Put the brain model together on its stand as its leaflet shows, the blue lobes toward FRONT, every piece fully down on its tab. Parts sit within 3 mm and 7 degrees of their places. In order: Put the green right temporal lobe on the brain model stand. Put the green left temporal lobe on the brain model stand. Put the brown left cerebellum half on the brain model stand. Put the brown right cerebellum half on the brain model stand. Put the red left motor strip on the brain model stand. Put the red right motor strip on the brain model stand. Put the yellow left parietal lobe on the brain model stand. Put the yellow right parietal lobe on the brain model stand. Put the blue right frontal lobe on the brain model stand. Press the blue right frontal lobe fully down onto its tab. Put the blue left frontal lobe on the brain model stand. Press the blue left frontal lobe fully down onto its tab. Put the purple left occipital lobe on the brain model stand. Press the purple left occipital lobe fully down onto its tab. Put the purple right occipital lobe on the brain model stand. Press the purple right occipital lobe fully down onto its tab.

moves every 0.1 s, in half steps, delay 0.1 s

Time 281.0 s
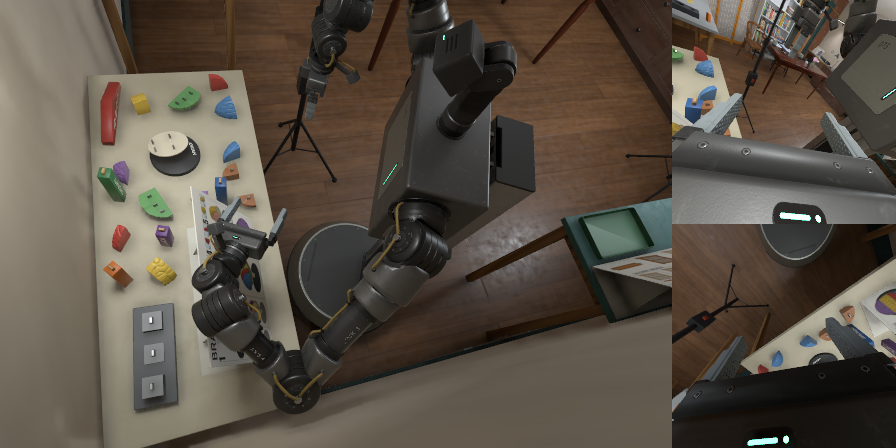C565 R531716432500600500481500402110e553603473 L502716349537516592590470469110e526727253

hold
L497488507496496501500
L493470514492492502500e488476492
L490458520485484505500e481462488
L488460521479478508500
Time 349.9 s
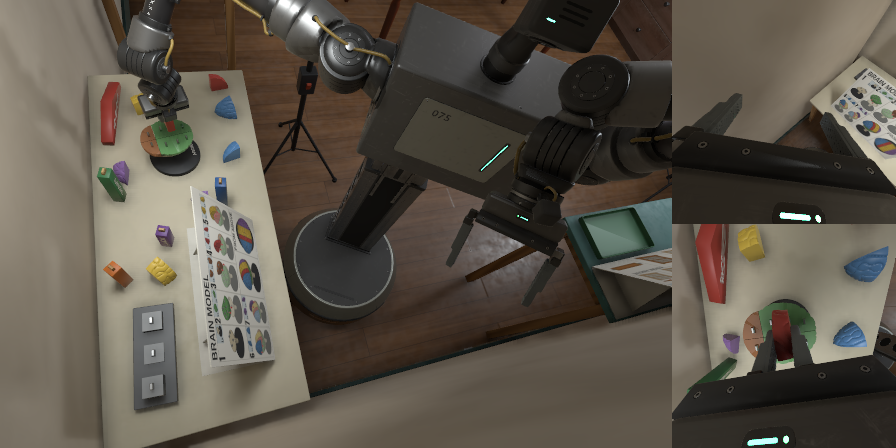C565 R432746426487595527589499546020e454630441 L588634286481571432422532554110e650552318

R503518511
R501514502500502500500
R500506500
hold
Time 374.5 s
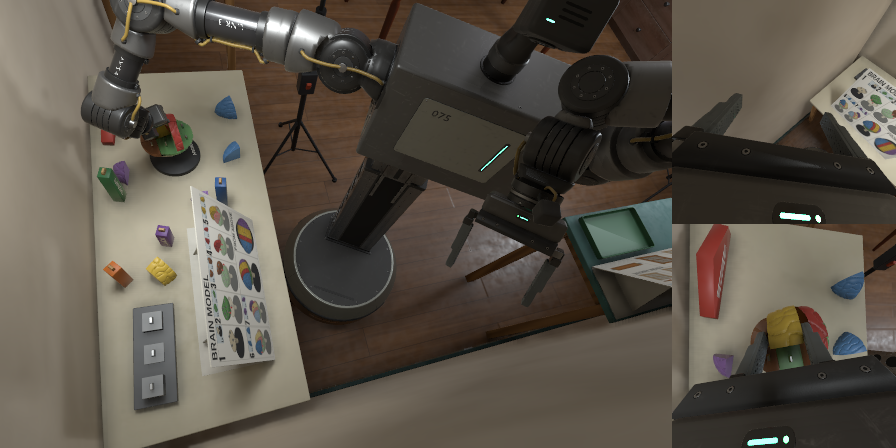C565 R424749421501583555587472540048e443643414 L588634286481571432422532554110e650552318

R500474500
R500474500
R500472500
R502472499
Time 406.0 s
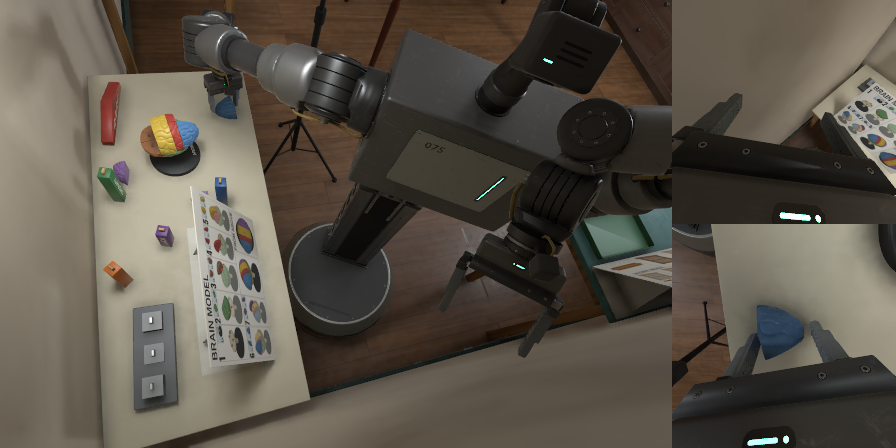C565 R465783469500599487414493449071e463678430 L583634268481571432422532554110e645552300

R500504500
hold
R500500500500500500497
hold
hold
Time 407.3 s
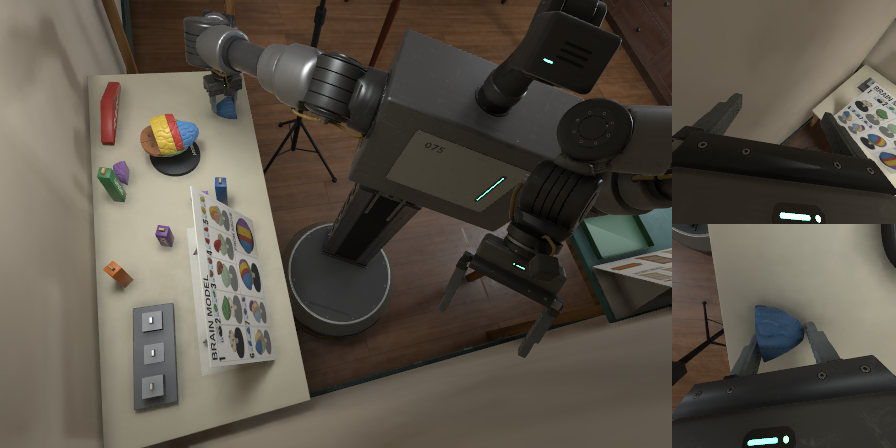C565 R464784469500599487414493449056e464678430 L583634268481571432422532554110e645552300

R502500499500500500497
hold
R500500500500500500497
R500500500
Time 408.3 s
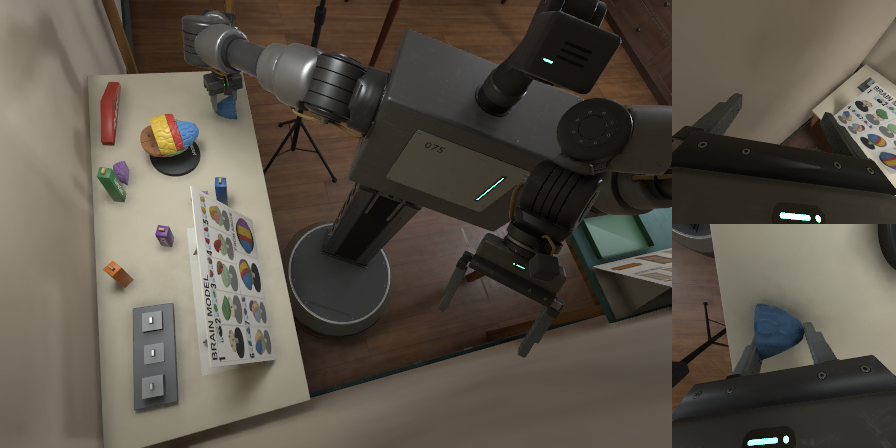C565 R464780469499599487413493452054e462675429 L582634268481571432422532554110e645552300

R498468492499534498500
R497478489499540498500
R494482487498540499500
R494484487497540497500
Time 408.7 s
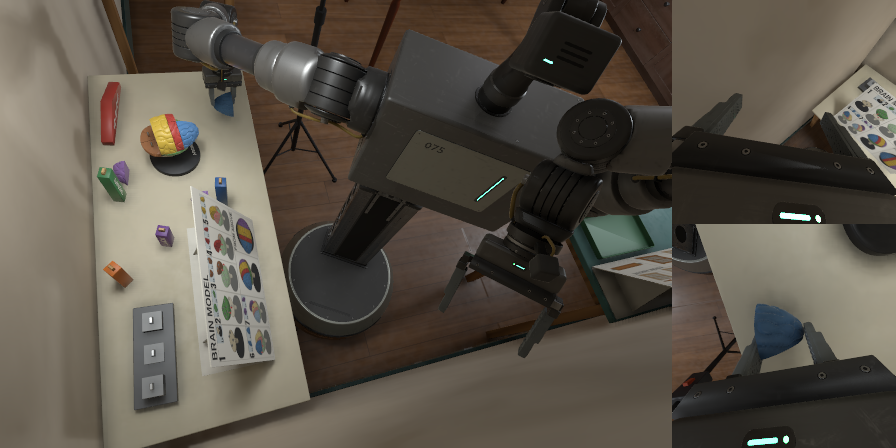C565 R464775467498599487404494472054e459672428 L583634268481571432422532554110e645552300

R492484488498540499500
R492484488498542499500
R494484487498540499500
R493484485497540497500
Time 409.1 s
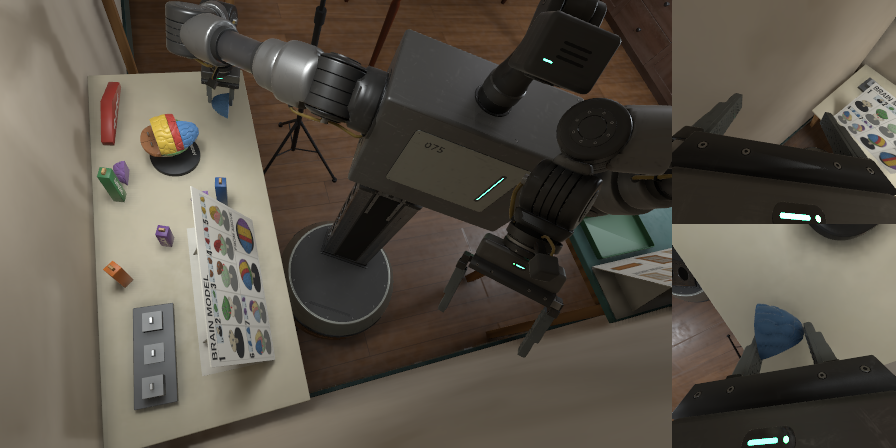C565 R462772465494599486400495503054e456668426 L582634268481571432422532554110e645552300

R493484485497540497500
R492484486497542497500
R491486484498540499500
R493486483496540499500
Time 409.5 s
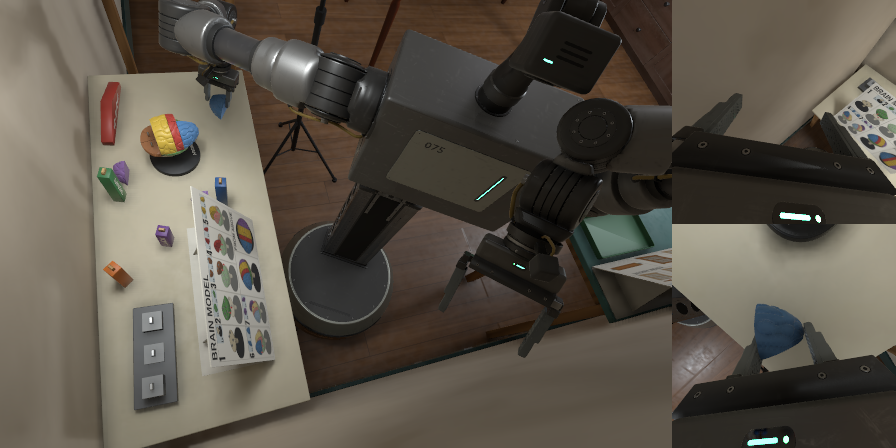C565 R461770462493599486404497528054e454665425 L582634268481571432422532554110e645552300

R493484483495540497500e490492486
R493486485495540497500
R491486484495540497500
R492486486495540497500
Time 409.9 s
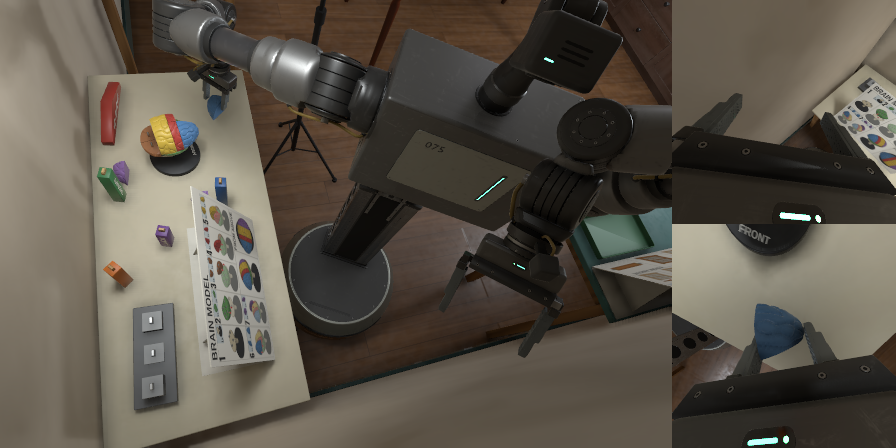C565 R459767459490598486415499553054e452663423 L583634268481571432422532554110e645552300

R492486486495540497500
R493486483495540497500
R493486483496540499500
R493486483496540499500
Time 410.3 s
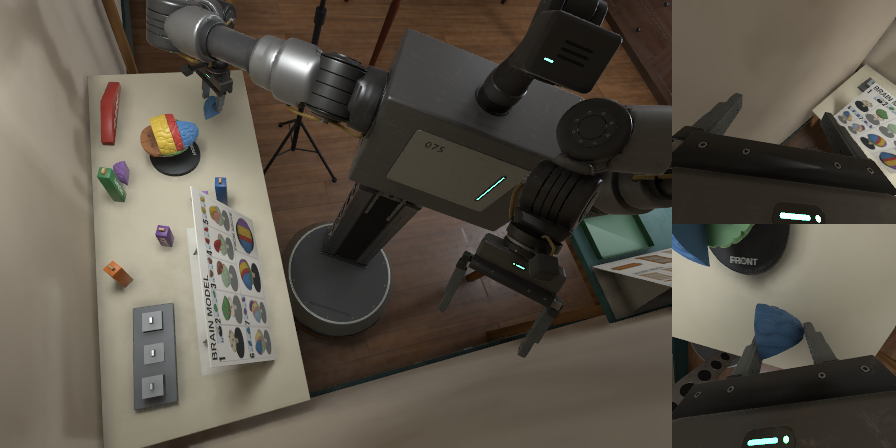C565 R457764456488598486434503575054e450660421 L582634268481571432422532554110e645552300

R493488485493540498500
R491486484493540498500
R491486484493540498500
R491486484493540498500
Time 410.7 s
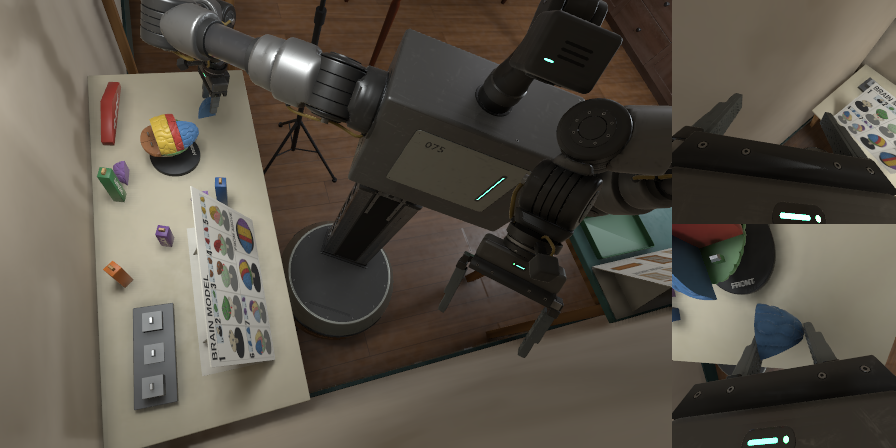C565 R455761452484598486460507591054e448656418 L582634268481571432422532554110e645552300

R491488484493540498500
R493488483493540498500
R493486483491540498500
R493486483491540497500
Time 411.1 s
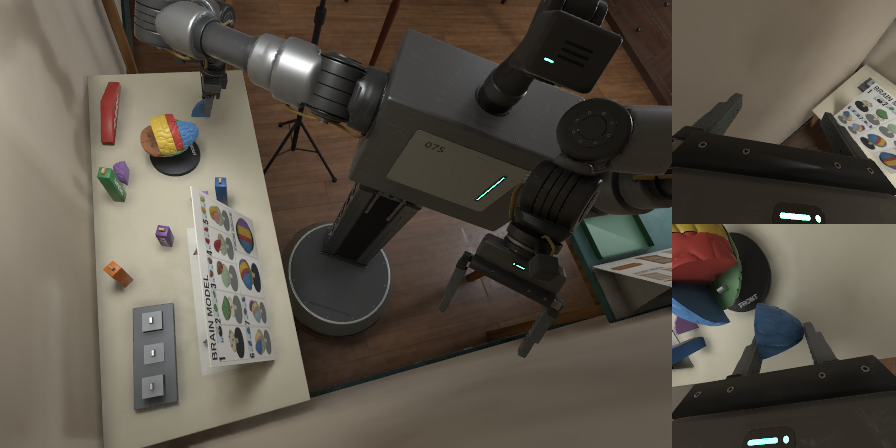C565 R454759449482597485487513598054e446654416 L582634268481571432422532554110e645552300

R491486484493540496500
R491488484493540498500
R491488484491540498500
R493488483491540498500
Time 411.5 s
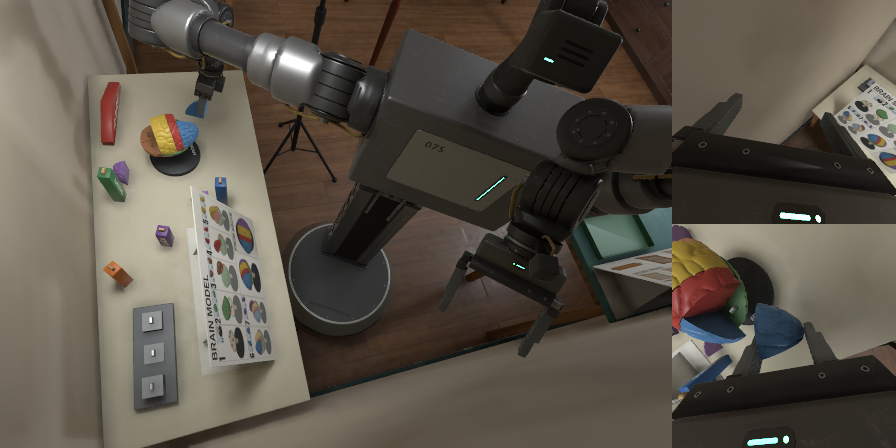C565 R452757446479597485515518597054e445651414 L582634268481571432422532554110e645552300

R493488483491540497500
R493488483491538497500
R490488482491538498500
R490488482491540498500
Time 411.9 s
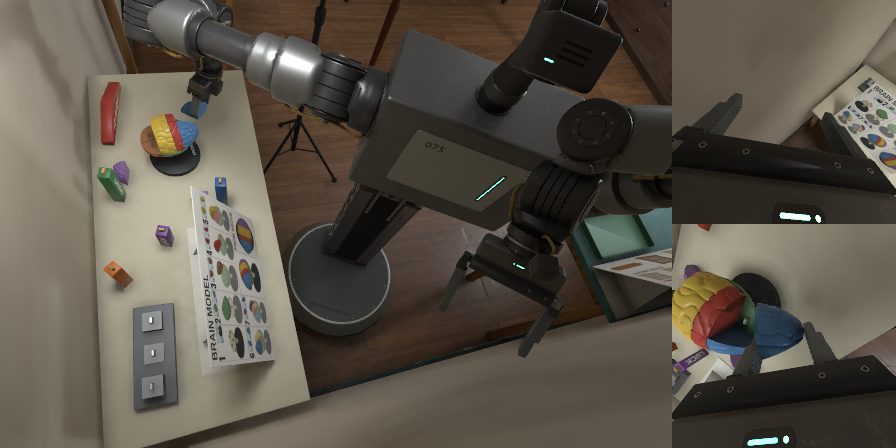C565 R450754442477596485541523588054e443649412 L582634268481571432422532554110e645552300

R492488481489540497500
R492488481489540497500
R490490482489538497500
R490492482489538499500
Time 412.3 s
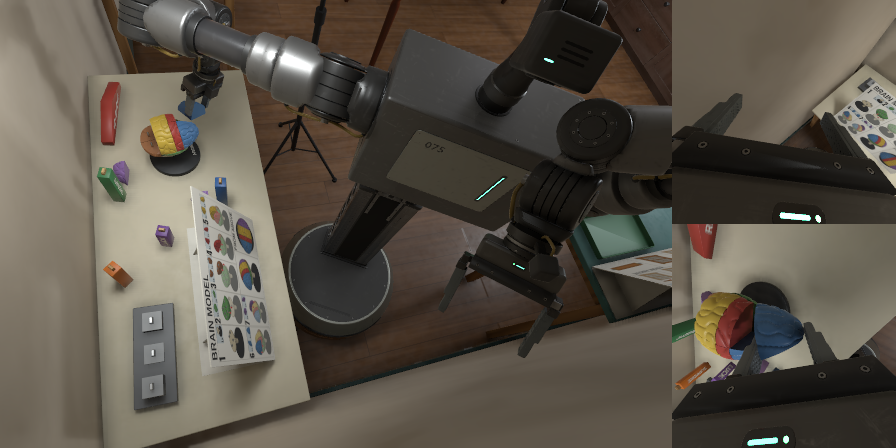C565 R449752439475596485561528574054e442647411 L582634268481571432422532554110e645552300

R492492481489538499500
R492492481489540497500
R490494482489538497500
R490502482491530498500
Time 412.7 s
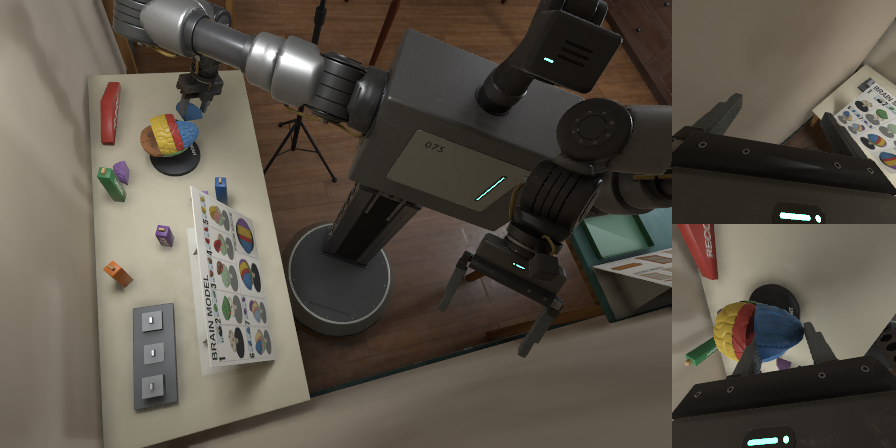C565 R447751436472595485579531552054e441645409 L582634268481571432422532554110e645552300

R492508481493522498500
R495512483496512499500
R495514485
R497510490
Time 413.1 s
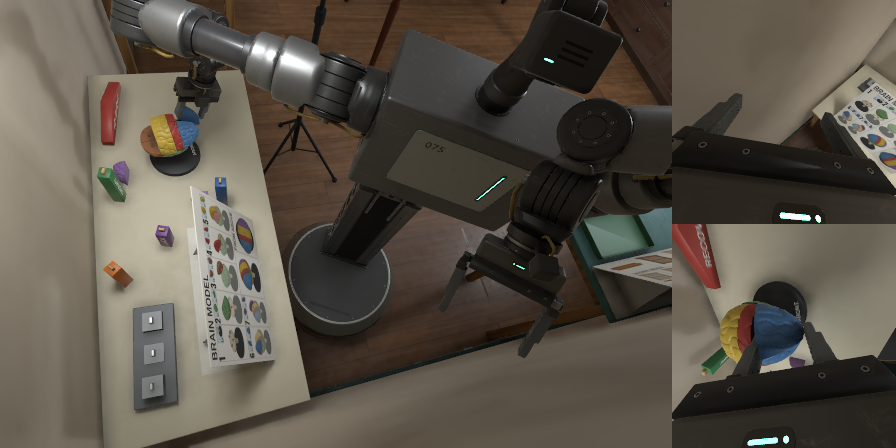C565 R445753432471594485586533540054e441645407 L582634268481571432422532554110e645552300

R499504496
hold
R500500500
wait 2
R500502494502502506500
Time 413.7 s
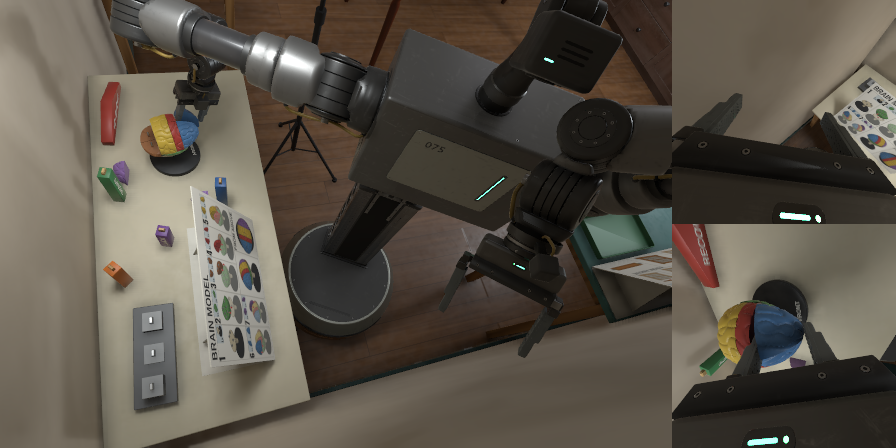C565 R445754431471594485585533540054e441645407 L582634268481571432422532554110e645552300

R499504490505502511500
R500504492505502509500
R501504496504500505500
R501506498
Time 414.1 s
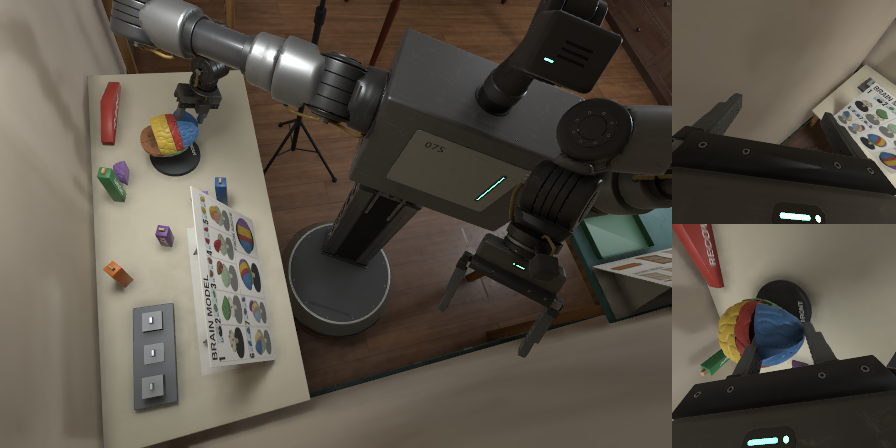C565 R444755430466593488584536540054e441646407 L583634268481571432422532554110e645552300

R499510498
hold
R498504501
hold
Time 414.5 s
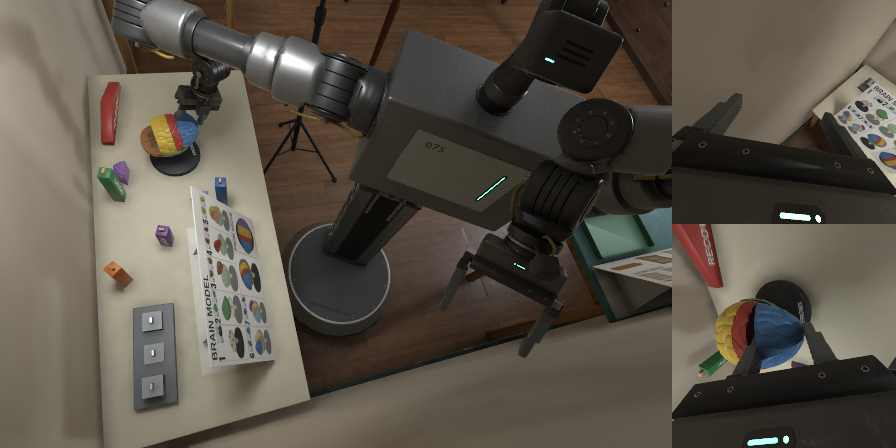C565 R445756430466593488584536541054e441646408 L583634268481571432422531554110e645552300

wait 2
R500498500
R501490502
R501488504
R504490505
